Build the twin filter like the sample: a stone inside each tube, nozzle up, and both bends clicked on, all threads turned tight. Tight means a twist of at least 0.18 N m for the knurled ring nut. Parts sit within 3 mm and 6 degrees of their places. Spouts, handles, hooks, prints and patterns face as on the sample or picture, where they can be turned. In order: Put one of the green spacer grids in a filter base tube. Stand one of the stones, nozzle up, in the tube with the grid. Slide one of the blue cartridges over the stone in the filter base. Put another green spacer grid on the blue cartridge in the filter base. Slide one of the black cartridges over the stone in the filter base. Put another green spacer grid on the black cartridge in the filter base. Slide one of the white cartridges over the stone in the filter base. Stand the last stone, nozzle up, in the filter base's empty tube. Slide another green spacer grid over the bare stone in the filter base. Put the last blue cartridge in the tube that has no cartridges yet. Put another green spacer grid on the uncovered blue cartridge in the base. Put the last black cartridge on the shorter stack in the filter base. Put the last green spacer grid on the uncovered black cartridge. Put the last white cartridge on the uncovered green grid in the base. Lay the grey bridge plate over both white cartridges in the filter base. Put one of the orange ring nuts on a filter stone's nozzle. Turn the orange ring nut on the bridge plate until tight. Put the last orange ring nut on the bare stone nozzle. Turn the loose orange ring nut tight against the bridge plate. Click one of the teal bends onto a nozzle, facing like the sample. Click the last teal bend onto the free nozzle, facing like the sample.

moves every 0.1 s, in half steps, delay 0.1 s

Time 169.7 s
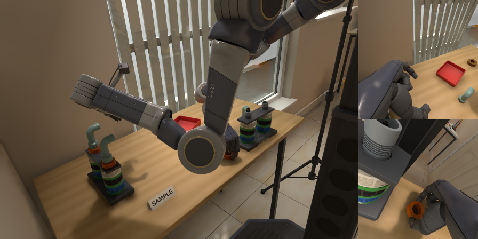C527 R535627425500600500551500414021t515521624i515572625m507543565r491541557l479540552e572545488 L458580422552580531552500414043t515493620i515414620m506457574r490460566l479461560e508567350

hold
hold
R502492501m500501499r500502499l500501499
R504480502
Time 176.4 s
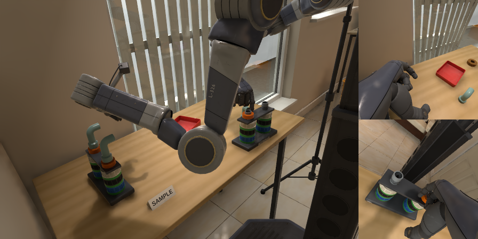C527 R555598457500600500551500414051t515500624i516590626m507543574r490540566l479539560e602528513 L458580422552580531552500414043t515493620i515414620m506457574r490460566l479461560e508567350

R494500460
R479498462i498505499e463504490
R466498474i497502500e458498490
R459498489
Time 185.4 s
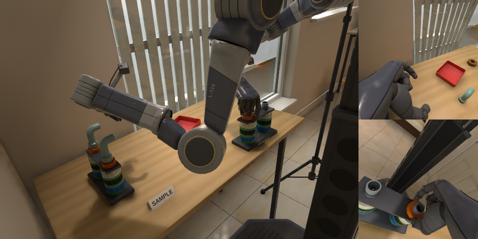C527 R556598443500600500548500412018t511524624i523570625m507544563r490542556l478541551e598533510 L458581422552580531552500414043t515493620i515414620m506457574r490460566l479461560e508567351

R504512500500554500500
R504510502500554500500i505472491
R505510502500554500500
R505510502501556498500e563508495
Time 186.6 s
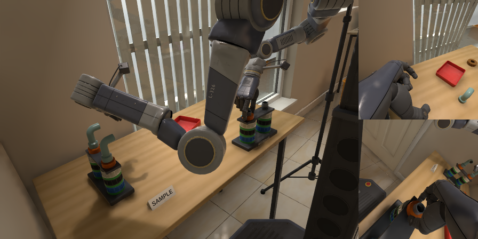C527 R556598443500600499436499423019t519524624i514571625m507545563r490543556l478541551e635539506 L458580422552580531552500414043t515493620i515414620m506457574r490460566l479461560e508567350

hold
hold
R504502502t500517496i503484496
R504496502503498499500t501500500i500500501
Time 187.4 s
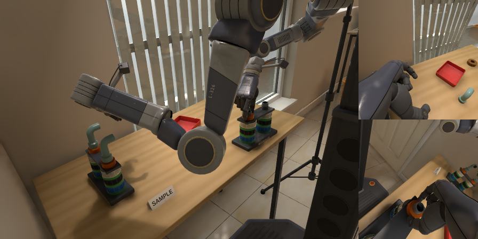C527 R556598443500600500449500414024t519521624i514576625m507545563r490543556l478541551e633537508 L458580422552580531552500414043t515493620i515414620m506457574r490460566l479461560e508567350

R501500498500418500500t498495500i501503500m500498507r501497503l500499504
R501500498500416500500t497497500i501502500m500498507r500498506l500499503
R501498498500416500500i501499500m500499507r500499504l501499505
R501498498500420500500m499500505l501499504
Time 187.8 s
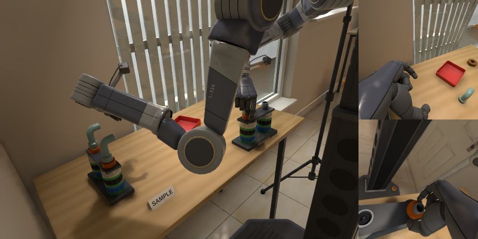C527 R556598443500600500501500400029t517516624i515579625m507543568r490540559l478540554e613533512 L458580422552580531552500414043t515493620i515414620m506457574r490460566l479461560e508567350

R503500499500436500500r500500502l501499504
R503500499500456500500m500501502r500500502e449492493
R503500499500478500500r500500502
Rr500500502
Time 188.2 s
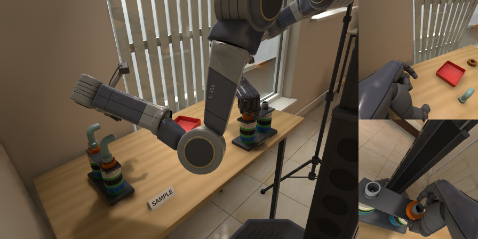C527 R556597443500600500550500414029t516516624i515577625m506543574r490540563l479539559e597531511 L458580422552580531552500414043t515493620i515414620m506457574r490460566l479461560e508567350

Rr500500502
Rt500504500i500496500r500500502
Rt500510500i500495500
Ri500495500
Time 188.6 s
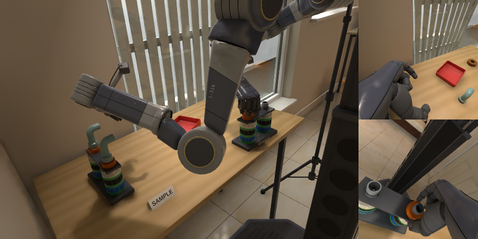C527 R556597443500600500551500414028t516516624i515576625m507544574r490540565l479539559e596531511 L458580422552580531552500414043t515493620i515414620m506457574r490460566l479461560e508567350

Rt500504500i500495500
Rt500504499i501494499
Rt501516496i502482495m500500498r500500498l500501498
Rt502529491i504471490m500500497r500500497l501500497
Rt503531489i504470489m500500497l501500497
Rt503532489i504469489m500500497r500500497l501500498
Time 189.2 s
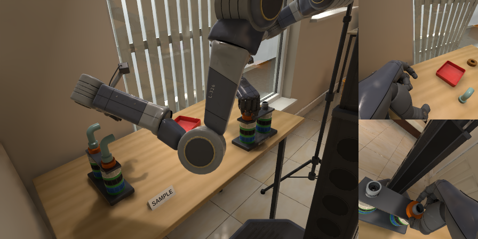C527 R556597443500600500551500414020t515522624i516571625m507544572r490540564l479539558e596531511 L458580422552580531552500414043t515493620i515414620m506457574r490460566l479461560e508568350

R503504499m500500497r500500497l500500498
R503508499m500500497l500500498
R504512500m500500497r500500497l500500498
R504514500
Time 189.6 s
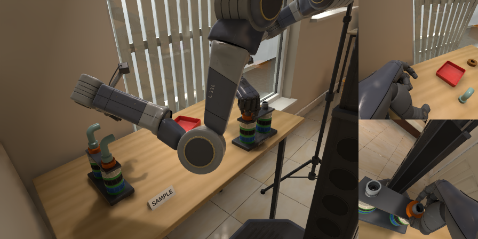C527 R556598443500600500551500414019t515523624i518571625m507544569r490540561l479539555e596531511 L458580422552580531552500414043t515493620i515414620m506457574r490460566l479461560e508567350

Rt504531490m500500497r500501497l500501498
R504514502500498500500t503531490m500500497l500501498
hold
Rm500501498r500501498l500501499
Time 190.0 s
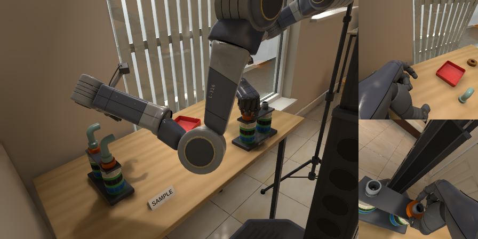C527 R556598443500600500551500414019t516523624i518571625m507544565r490541558l478540552e596531511 L458580422552580531552500414043t515493620i515414620m506457574r490460566l479461560e508567350

R504514500500504500500
R503514499500524500500
R504514502500544500500r499502499l500501499e550508507
R504514502500552500500
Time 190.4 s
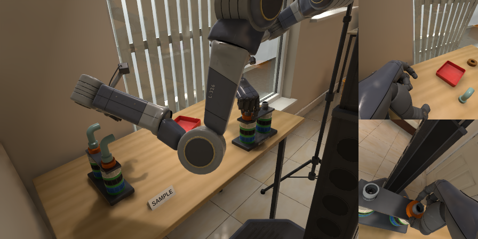C527 R556598443501600500540499408020t515523624i518570625m507545563r490542556l478541551e599532511 L458581422552580531552500414043t515493620i515414620m506457574r490460566l479461560e508567350

R504514500502554501500
R503514499502556501500
R502514501500556500500
R502512501500554500500e562508494
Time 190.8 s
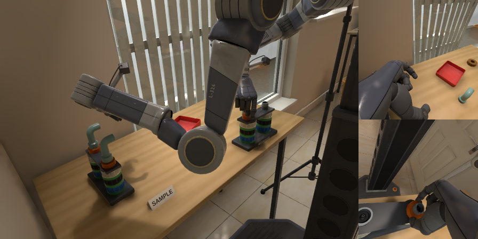C527 R556598443500600500500500400020t514523624i518570625m507545563r490543556l478542551e612533512 L458580422552580531552500414043t515493620i515414620m506457574r490460566l479461560e508567350

R502514501500556500500e558504493
R502514501500556500500
R504514502500554500500
R504514502501554498500
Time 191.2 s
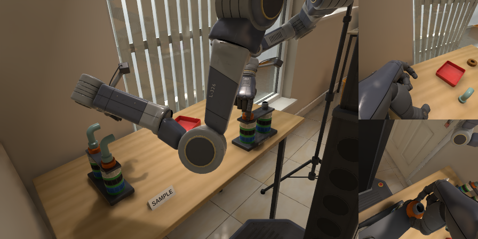C527 R556598443500600499464499407020t514523624i518570625m507545563r490543556l478542551e625534511 L458580422552580531552500414043t515493620i515414620m506457574r490460566l479461560e508567351

R502514501503552499500
R502514501502534501500
R502512501500512500500
hold
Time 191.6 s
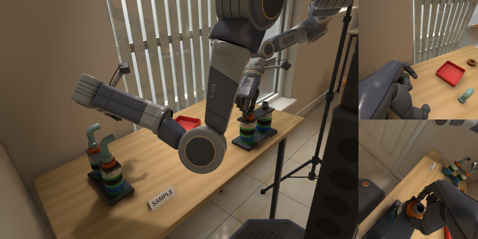C527 R556598443499600500434499425020t513523624i518570625m507545563r490543556l478542551e636538506 L458580422552580531552500414043t515493620i515414620m506457574r490460566l479461560e508567351

hold
R502506501t502516496i500484496
R502498501503498499500t499500500i500500501
R502498501500484500500t500498500i500501500
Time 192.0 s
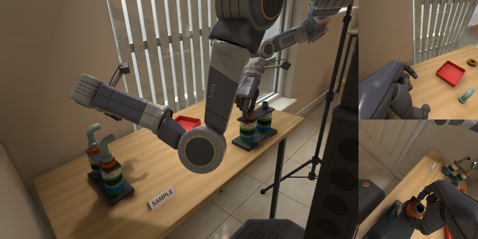C527 R556598443500600500434500425020t514523624i518571625m507545563r490543556l478542551e636538506 L458580422552580531552500414043t515493620i515414620m506457574r490460566l479461560e508567351

R502500501500466500500t500497500i501502500
R502500501500444500500t500497500i501503500
R502500501500426500500t500496500e423478525
R500498500500418500500i500502500
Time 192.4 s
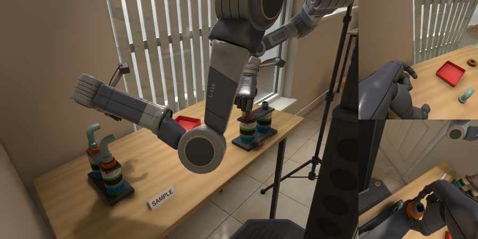C527 R556598443501600500456500410025t514520624i518574626m507545563r490543556l478542551e627533511 L458580422552580531552500414043t515493620i515414620m506457574r490460566l479461560e508567350

R502498496499416502500
R502500496499416502500i500500499
R503500499500420500500t501499500i499499499m500499504r500499502l500499501e407490494
R503500499500436500500i498500500m500500506r500498506l501498505
